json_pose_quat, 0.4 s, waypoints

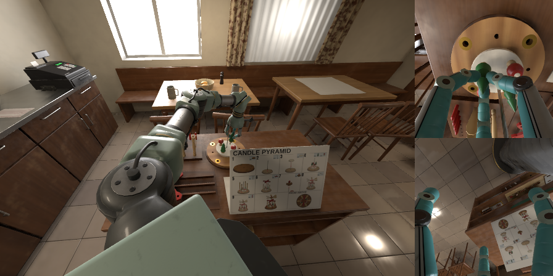R 402 -205 391, 0 0 -100, 0 100 0, 142, tips 0 -82 147, 71 41 147, -71 41 147. L 554 518 125, -3 8 -100, 7 -99 -8, 11, tips 0 13 146, 13 -7 146, -12 -7 146. Base. Head 56 41. Camera 74 70 671, 42 62 -66, 83 -56 0
{"right": {"position": [0.402, -0.205, 0.391], "rotation": [0.001, 0.000, -1.000, 0.000], "gripper": 0.142, "thumb": [0.000, -0.082, 0.147], "index": [0.071, 0.041, 0.147], "middle": [-0.071, 0.041, 0.147]}, "left": {"position": [0.554, 0.518, 0.125], "rotation": [0.040, -0.998, -0.038, 0.013], "gripper": 0.011, "thumb": [0.000, 0.013, 0.146], "index": [0.013, -0.007, 0.146], "middle": [-0.012, -0.007, 0.146]}, "base": [0.000, 0.000, 0.000], "head": [0.980, 0.721]}

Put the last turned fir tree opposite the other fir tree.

{"right": {"position": [0.402, -0.204, 0.392], "rotation": [0.000, 0.000, -1.000, 0.000]}, "left": {"position": [0.555, 0.516, 0.124], "rotation": [0.038, -0.998, -0.037, 0.011], "gripper": 0.000, "thumb": [0.000, 0.004, 0.142], "index": [0.002, 0.000, 0.140], "middle": [0.001, 0.000, 0.139]}, "base": [0.000, 0.000, -0.001], "head": [0.977, 0.721]}
